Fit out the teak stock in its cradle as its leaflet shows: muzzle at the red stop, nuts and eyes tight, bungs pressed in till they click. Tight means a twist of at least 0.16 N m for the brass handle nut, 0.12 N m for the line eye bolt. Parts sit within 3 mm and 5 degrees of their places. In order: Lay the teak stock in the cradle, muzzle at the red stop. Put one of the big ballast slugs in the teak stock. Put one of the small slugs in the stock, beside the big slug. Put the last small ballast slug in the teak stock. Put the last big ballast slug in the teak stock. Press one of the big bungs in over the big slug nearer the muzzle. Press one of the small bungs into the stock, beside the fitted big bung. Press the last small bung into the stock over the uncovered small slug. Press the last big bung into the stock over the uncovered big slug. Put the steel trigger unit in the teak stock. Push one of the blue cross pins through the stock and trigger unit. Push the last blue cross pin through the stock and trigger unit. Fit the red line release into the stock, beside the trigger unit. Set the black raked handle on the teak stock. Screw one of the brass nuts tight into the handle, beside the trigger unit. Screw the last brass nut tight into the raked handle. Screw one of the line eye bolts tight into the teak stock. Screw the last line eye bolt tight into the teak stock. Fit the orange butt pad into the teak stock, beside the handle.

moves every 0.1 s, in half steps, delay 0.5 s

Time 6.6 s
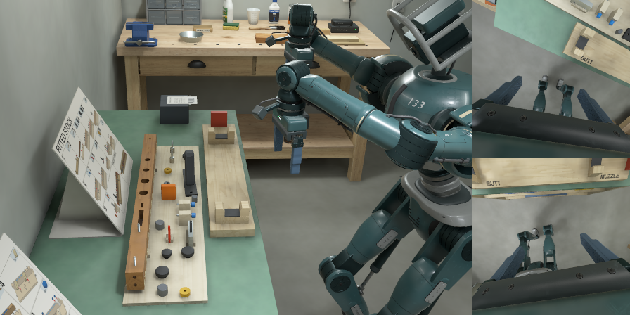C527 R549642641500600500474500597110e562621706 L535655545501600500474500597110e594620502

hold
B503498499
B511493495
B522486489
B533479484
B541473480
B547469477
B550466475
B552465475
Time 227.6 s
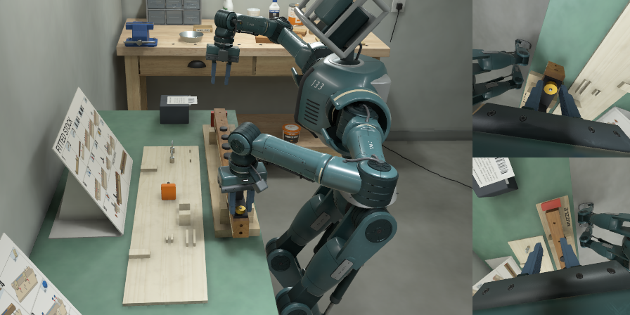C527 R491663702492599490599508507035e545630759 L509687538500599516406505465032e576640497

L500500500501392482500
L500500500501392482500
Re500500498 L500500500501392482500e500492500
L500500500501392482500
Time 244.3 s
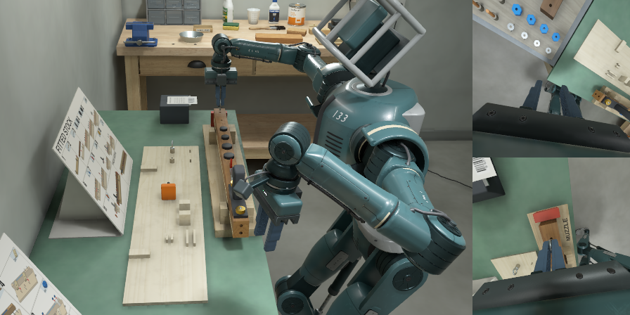C527 R492683703500600500600500510005e566640710 L518656464486599505462490592036e589637442

hold
hold
R500504500
R500508500
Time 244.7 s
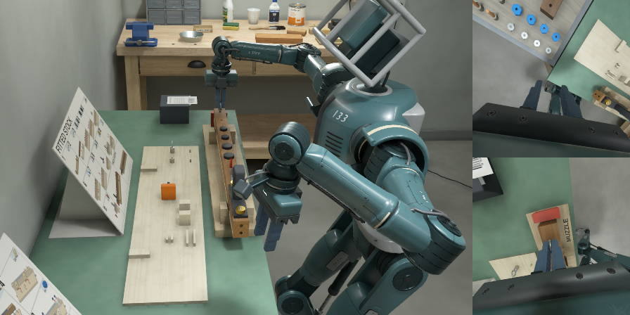C527 R492685703500600500600500510005e566641710 L518656464486599505462490592036e589637442

R500506500
hold
hold
R500502500500544500504
R500502500500590500500
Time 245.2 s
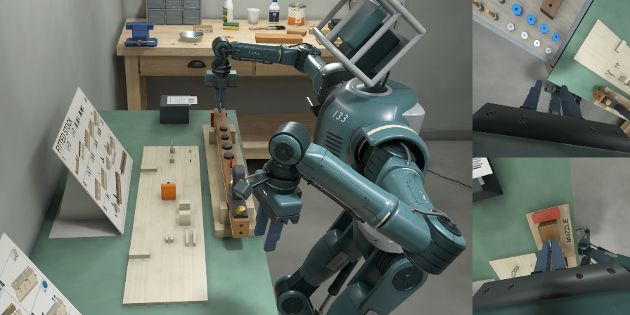C527 R492686703500600500600500510005e566641710 L518656464486599505462490592036e589637442

R500502500500606500500
R500502500500606500500
R500502500500604500500
R500502500500604500500
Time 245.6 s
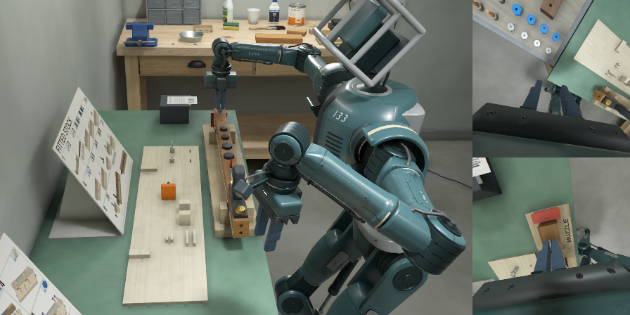C527 R492686703500600500600500496005e566641710 L518656464486599505462490592036e589637442

R500502500500606500500
R500502500500606500500
R500502502500606500500
R500502502500606500500
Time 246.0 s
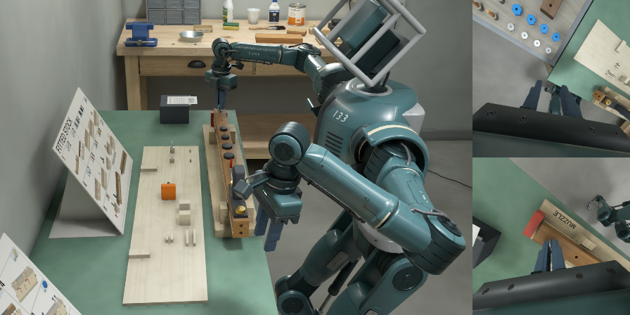C527 R492686703500600500567500426005e566641710 L518656464486599505462490592036e589637442

R500502502500606500500
R500502502500606500500
R500502502500606500500
R500502502500606500500
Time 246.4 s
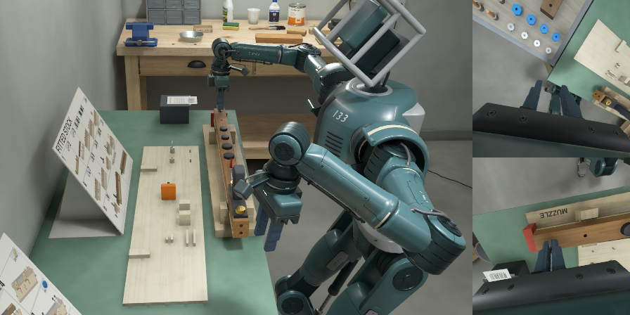C527 R492686703500600500494500400005e566641710 L518656464486599505462490592036e589637442

R500502502500606500500
R500502502500606500500
R500502502500606500500
R500502502500606500500
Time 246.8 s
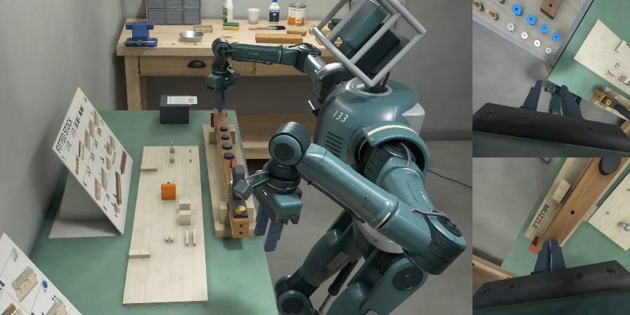C527 R492686703500600500424500435005e566641710 L518656464486599505462490592036e589637442

R500502502500606500500
R500502502500606500500
R500502502500606500500
R500502502500598500500
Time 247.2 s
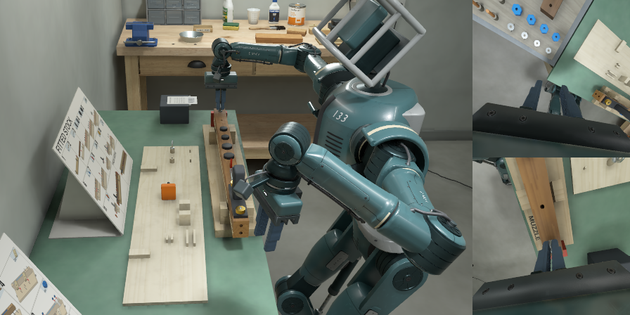C527 R492686703500600500400500510005e566641710 L518656464486599505462490592036e589637442

R500502502500560500500
R500502502500522500500
hold
hold
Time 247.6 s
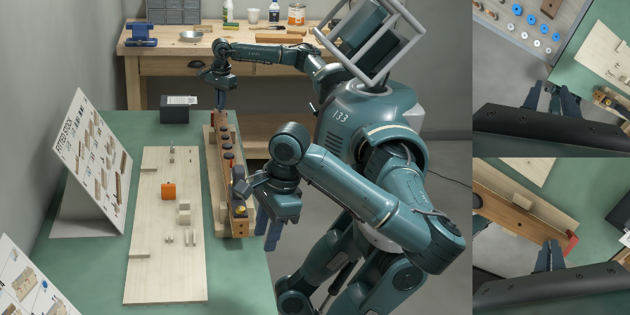C527 R492687703500600500438500578005e566640710 L518656464486599505462490592036e589637442

R500502502500490500529
R500502502500476500500
R500500500500444500500
R500498498500410500500
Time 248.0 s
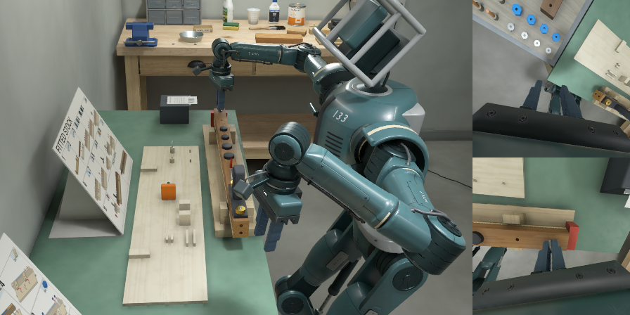C527 R492687703500600500462500592005e566640710 L518656464486599505462490592036e589637442

R500500498500394500500
R500500500500392500500
R500500500500392502500
R500500500500392500500
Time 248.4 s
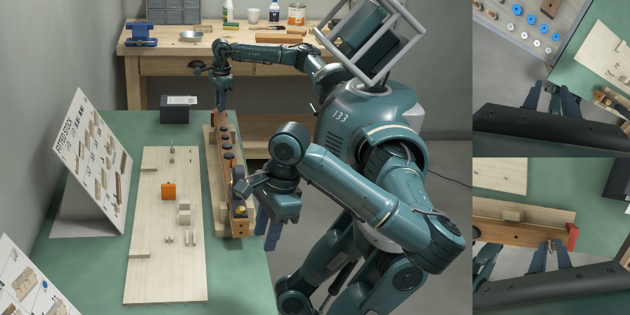C527 R492687703500600500443500582028e566640710 L518656464486599505462490592036e589637442

R500500500502392500500
R498500500500392500500
R500500500500394500500
R500500500500394500500
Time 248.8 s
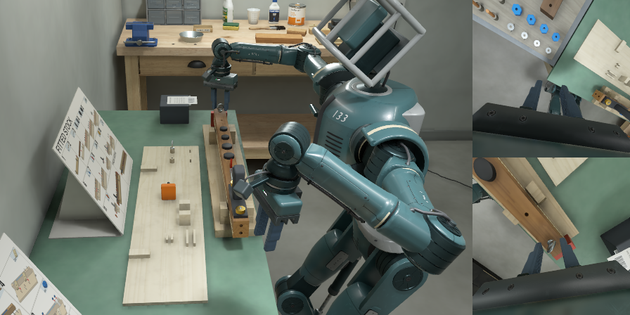C527 R492687703500600500401500515034e566640710 L518656464486599505462490592036e589637442

R500500500500392500500
R500500500500392500500
R500500500500392500500
R500500500500392500500
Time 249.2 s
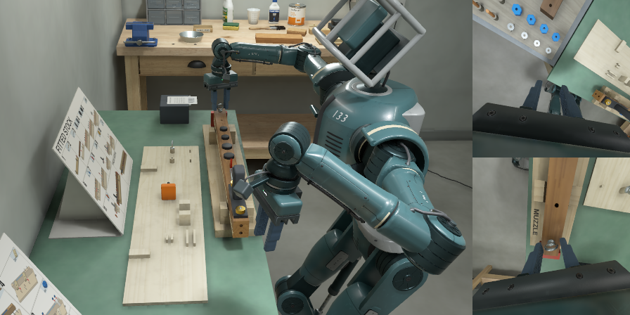C527 R492687703500600500421500438034e566640710 L518656464486599505462490592036e589637442

R500500500500392500500
R500500500500392500500
R500500500500392500500
R500500500500392502500
